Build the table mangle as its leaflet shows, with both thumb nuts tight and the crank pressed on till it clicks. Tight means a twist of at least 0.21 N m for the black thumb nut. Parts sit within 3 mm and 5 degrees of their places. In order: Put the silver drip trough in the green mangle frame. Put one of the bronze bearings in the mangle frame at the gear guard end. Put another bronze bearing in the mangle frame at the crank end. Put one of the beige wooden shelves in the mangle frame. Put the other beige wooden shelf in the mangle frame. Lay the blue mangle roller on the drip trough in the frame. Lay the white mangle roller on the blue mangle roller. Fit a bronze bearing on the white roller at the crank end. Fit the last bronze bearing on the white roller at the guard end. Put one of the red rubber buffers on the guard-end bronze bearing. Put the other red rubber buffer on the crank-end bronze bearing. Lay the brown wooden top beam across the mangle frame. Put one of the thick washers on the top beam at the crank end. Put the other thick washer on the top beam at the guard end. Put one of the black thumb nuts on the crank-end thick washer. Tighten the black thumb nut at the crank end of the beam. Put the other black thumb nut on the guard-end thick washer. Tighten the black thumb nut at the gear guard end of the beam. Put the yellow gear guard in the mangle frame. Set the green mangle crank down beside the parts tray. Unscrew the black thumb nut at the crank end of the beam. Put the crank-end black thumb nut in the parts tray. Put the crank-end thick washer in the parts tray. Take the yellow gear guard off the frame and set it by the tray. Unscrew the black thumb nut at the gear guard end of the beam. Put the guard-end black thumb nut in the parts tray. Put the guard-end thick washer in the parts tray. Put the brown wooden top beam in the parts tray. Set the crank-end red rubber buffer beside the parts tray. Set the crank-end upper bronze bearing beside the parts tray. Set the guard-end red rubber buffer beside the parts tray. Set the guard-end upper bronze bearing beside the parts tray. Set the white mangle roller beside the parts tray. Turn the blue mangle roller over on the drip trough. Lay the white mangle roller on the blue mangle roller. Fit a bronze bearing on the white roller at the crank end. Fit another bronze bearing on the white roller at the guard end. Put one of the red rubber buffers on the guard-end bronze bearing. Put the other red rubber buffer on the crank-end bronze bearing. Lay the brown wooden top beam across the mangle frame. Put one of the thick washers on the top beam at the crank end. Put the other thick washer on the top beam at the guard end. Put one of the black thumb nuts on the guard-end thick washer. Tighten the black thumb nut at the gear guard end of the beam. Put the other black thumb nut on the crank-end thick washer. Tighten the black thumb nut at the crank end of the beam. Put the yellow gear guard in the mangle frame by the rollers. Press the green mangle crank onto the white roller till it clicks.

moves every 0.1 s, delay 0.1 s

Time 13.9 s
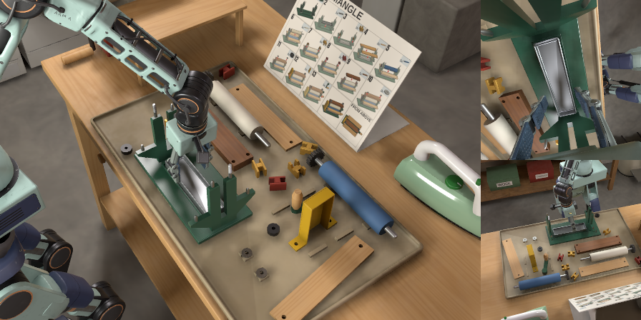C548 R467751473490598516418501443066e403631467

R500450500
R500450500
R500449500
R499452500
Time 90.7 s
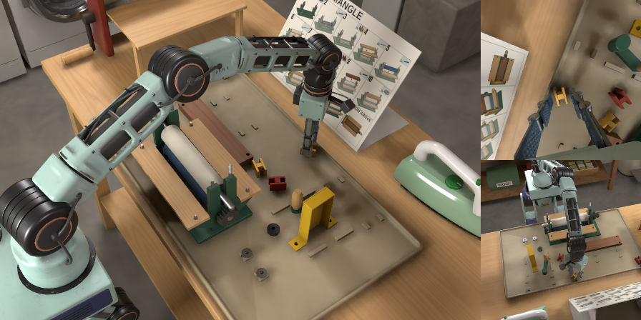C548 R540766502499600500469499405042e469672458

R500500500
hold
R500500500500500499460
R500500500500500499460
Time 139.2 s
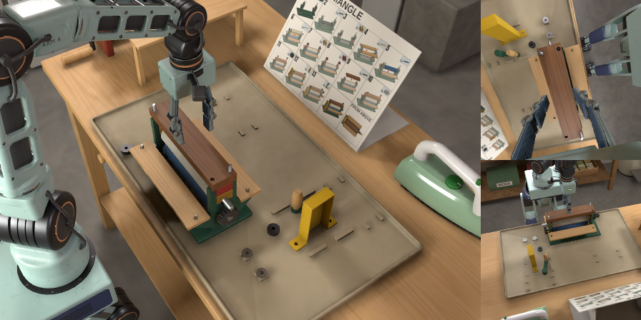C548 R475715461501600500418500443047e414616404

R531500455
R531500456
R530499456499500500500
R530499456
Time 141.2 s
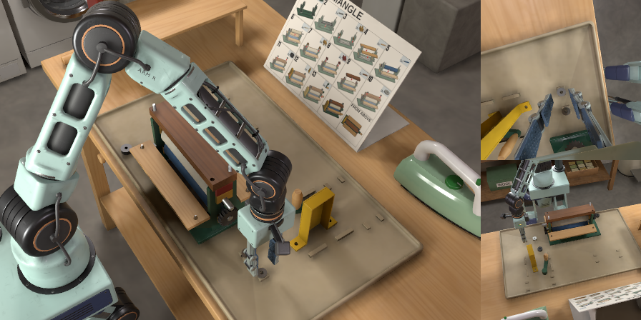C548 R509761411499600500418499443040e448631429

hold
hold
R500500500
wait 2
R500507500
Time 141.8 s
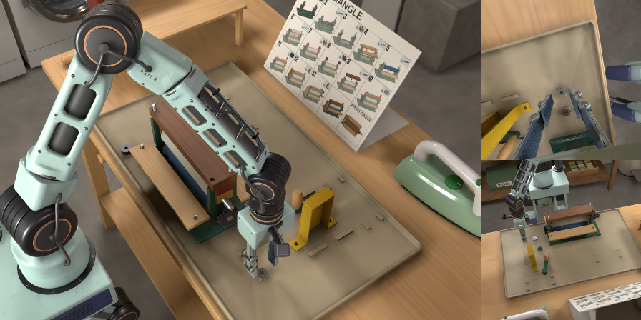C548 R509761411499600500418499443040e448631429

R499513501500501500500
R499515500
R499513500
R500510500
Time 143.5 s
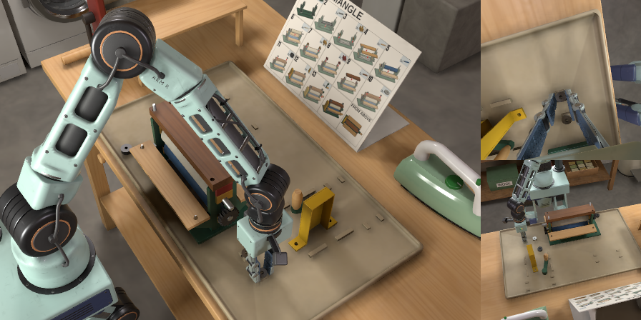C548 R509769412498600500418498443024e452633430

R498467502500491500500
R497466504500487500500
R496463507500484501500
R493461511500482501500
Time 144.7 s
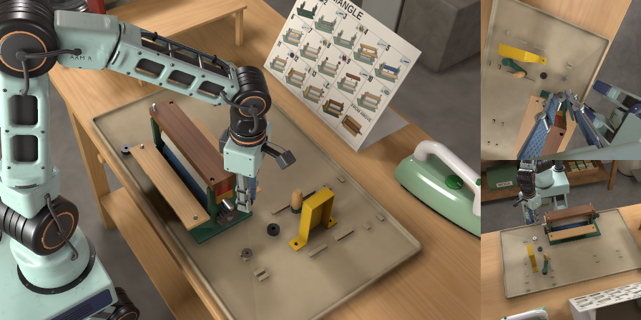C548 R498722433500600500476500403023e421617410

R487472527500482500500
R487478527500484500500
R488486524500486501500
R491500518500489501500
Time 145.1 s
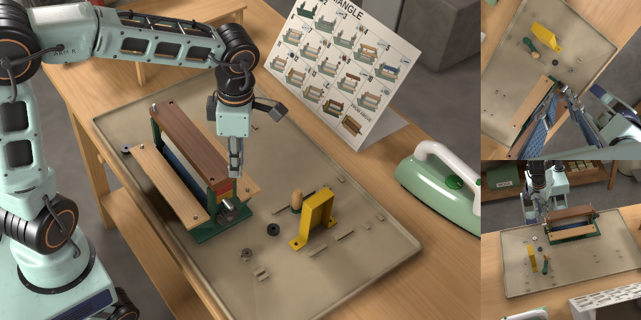C548 R493712444500600499501499400023e417617407

R496511509500493500500
R498513503501497500500
R499508501
R500504500
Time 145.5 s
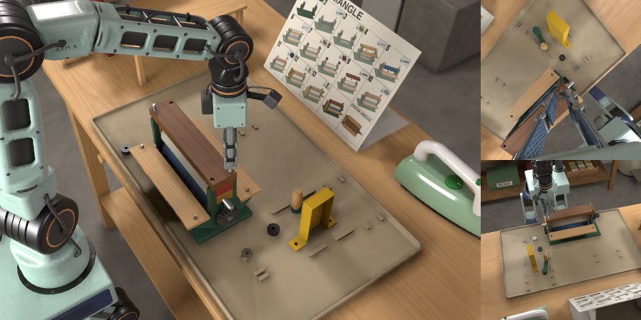C548 R492717446499600500507500400023e418617409

R500502500
R500501500
hold
hold
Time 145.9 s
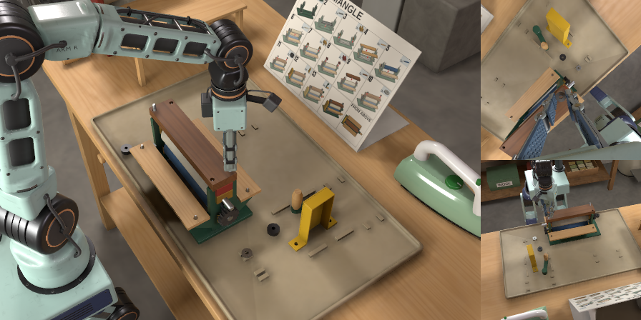C548 R492717446499600500507500400023e418617409

R500501500
R500503500
R500505500
R501505500
R500505500
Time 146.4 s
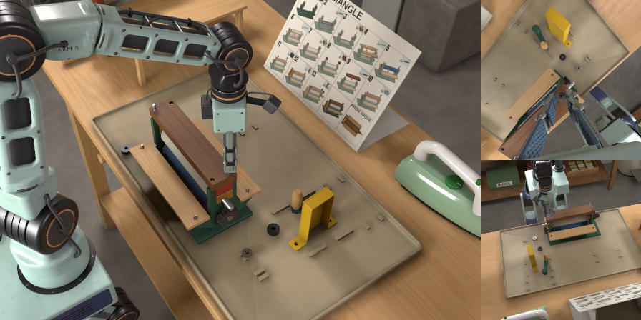C548 R492719446499600500507500400023e419617410

R500505500
R500506500
R500506500
R500505500
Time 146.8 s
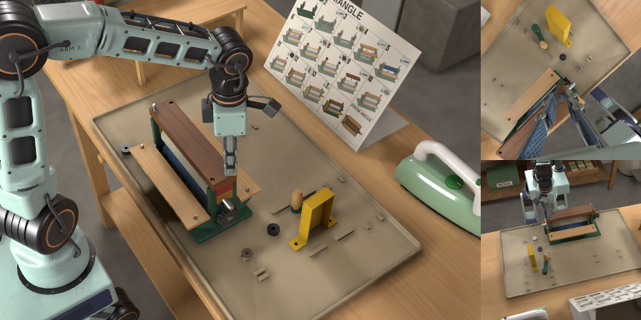C548 R492722446499600500507500400023e419617411

R500505500500499500500
R500505500
R500504500
R500500500
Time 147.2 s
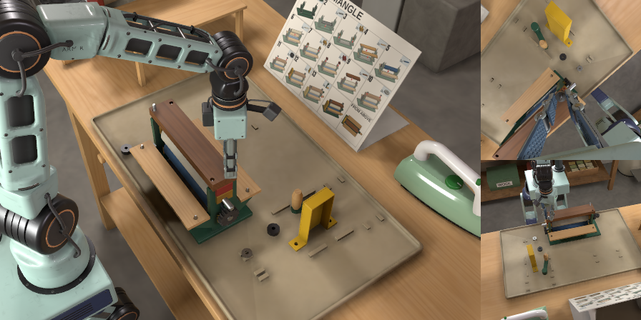C548 R492723446499600500508500400023e420617412

hold
hold
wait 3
R500500500500500500515
R500500500500500500505
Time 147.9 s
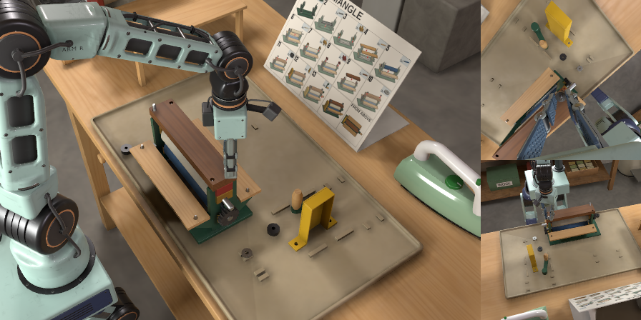C548 R492723446499600500508500400027e420617411

hold
hold
hold
R500495499
R501485499
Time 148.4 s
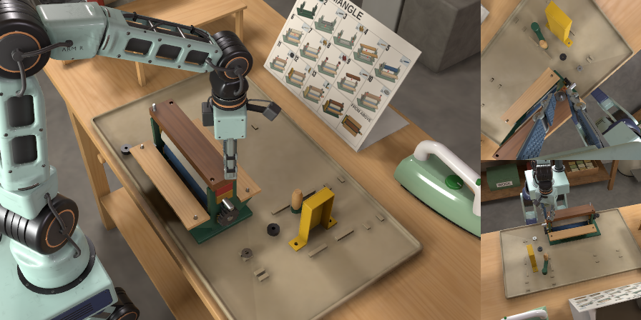C548 R492722446499600500508500400028e419617411

R501480497500496500500
R502481494500489500512
R505485489500484500500
R506488485499482500500
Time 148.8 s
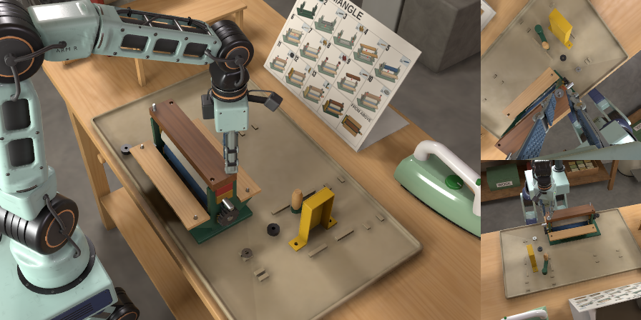C548 R493714444499600500522500402034e418617407

R507493483499482500500
R507497483500482500500
R508501482500482500500
R508504481500482500500
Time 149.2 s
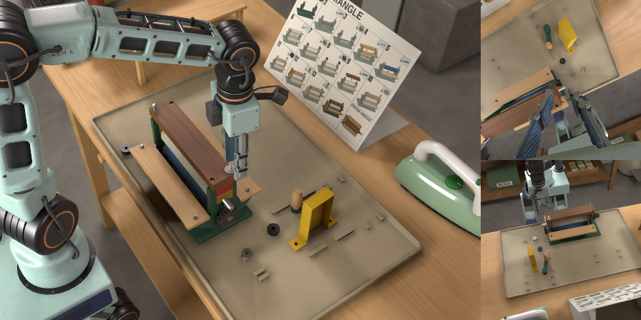C548 R496713436499600500548500412040e418617406

R507507482500482500500
R507509484499482500500
R506511485499482500500
R505514487500482499500
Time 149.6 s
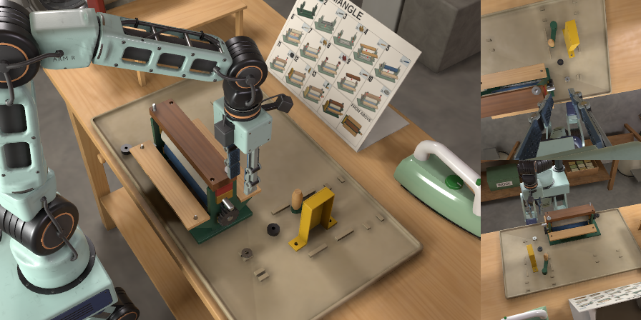C548 R499716429499600499570500429040e419617407

R504516489500482499500
R503517491500482500500
R503519494499482500500
R503520496500482499500
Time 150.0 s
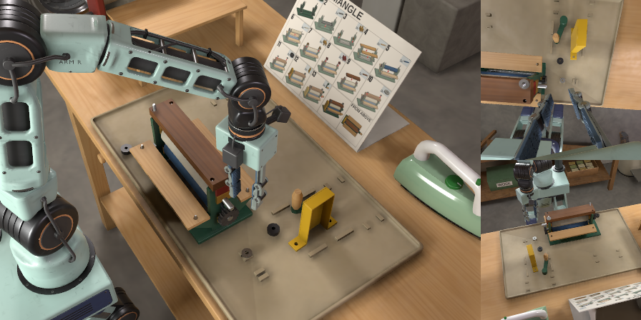C548 R500723425499600500585501447040e422617409

R501520497500482500500
R500520498500482500500
R500519500500482499500
R500520500500482499500
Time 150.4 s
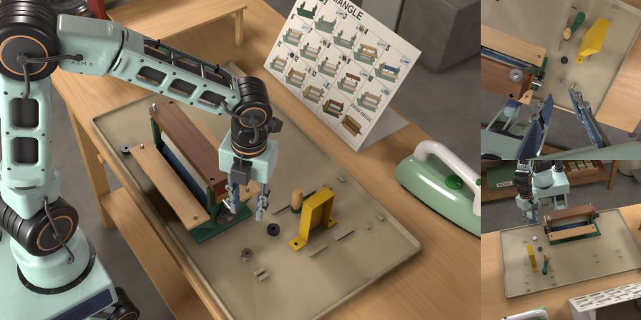C548 R501732424499600500596501472040e426618412

R501520500500482500500
R500520500500482500500
R500520500500482500500
R500520499500482500500
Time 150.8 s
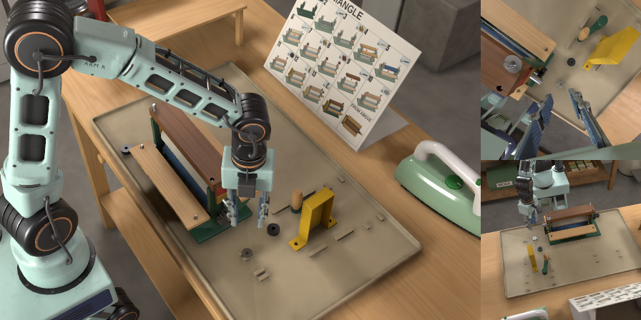C548 R501741424499600500600501503040e430620415

R500520500500482500500
R500520500500482499500
R500520500500482499500
R500520500500482500500
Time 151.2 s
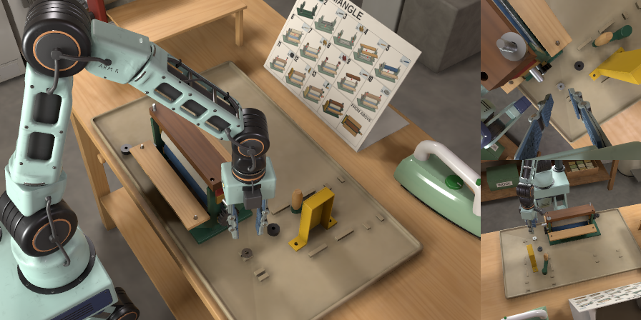C548 R501751424500600500595501530040e435622418

R500519500500483500500
R500517500500484500500
R500514500500487500500
R500511500500491500500e506504505
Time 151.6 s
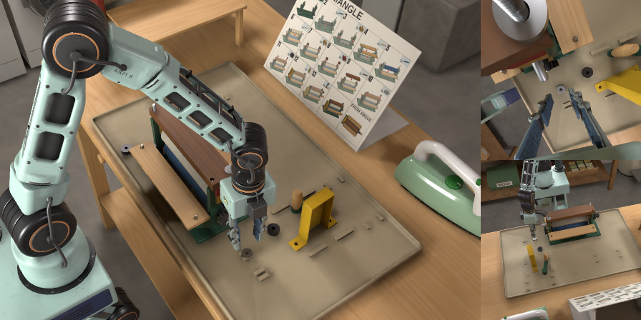C548 R501758424499600500586501551040e441624419

R500508500500494499500e503503505
R500505500500497499500
R500504500500499500500
R500503500
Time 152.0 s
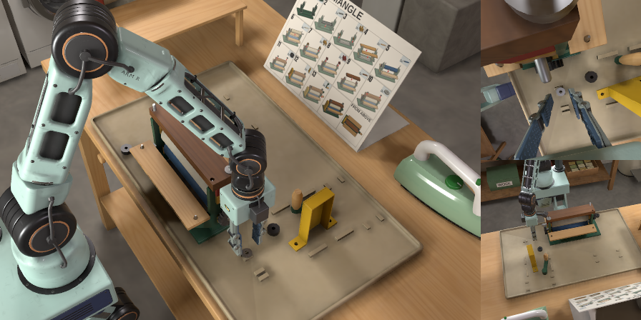C548 R501761424500600500583500556040e442625421

hold
hold
R500500500
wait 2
R500504500
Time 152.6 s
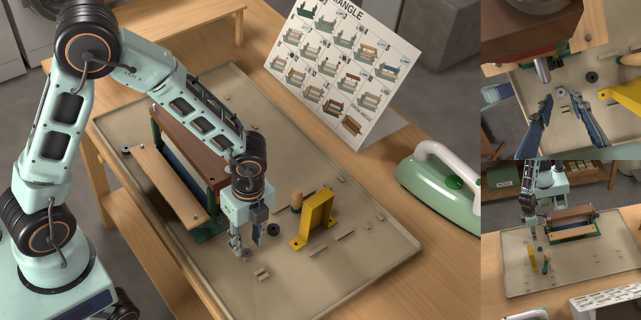C548 R501761424499600500583501556040e442625421

R500511500
R500515500
R500514500500499500500
R500511500
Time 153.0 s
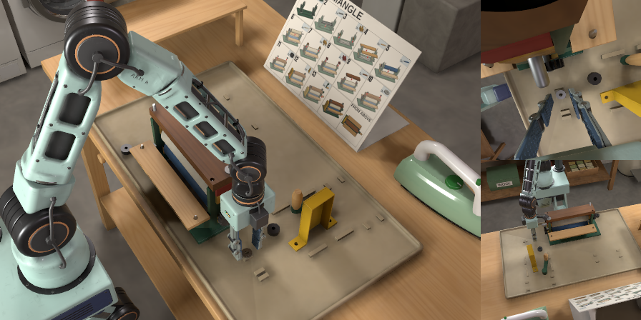C548 R501766424499600500582501557040e446628422

R500507500
R500504501
hold
R500501500
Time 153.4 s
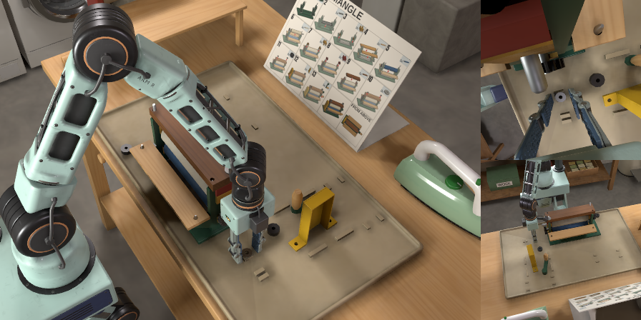C548 R501769424499600500582501557040e448628423

R500500500500500500460
R500500500
hold
hold
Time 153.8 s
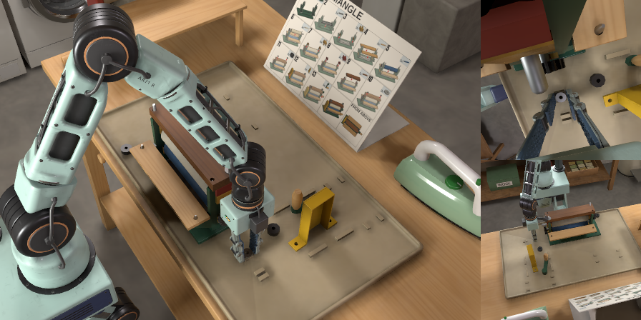C548 R500769424499600500582501557024e448629423

hold
hold
R502498501
R502493501
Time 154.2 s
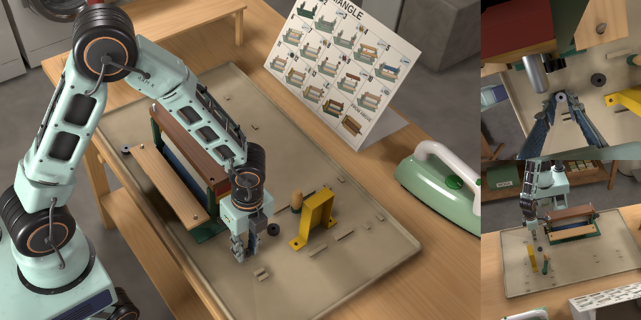C548 R500769424499600500582501557024e448628423

R502485501
R502471501500503499500
R501458500500506500500
R499456500500509500500
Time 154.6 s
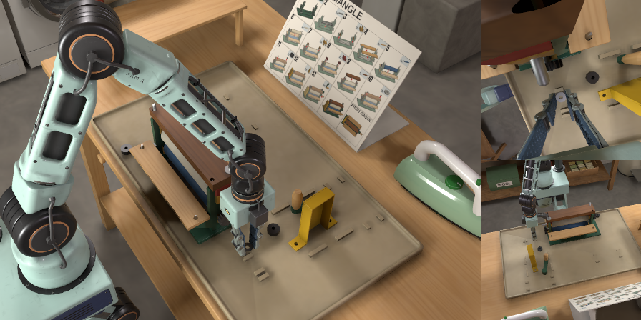C548 R501756424500600500586500552023e441624420

R500452500500511501500
R499449500500512501500
R500448500500512501500
R500448500500512501500
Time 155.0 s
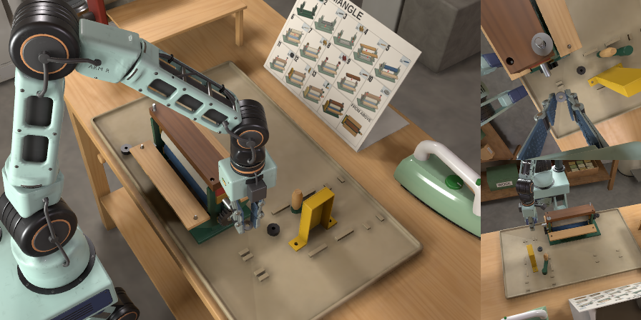C548 R501736424500600500593500538023e427619412

R498449502500512501500
R493450508499512501500
R487456516499512500500
R479469527500512500500
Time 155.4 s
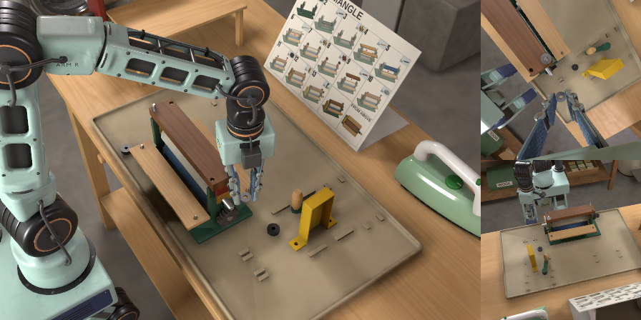C548 R498715428501600499598500521023e418617404

R472481536500512501500
R468493540500512501500
R467501542500512501500
R467503541501512501500
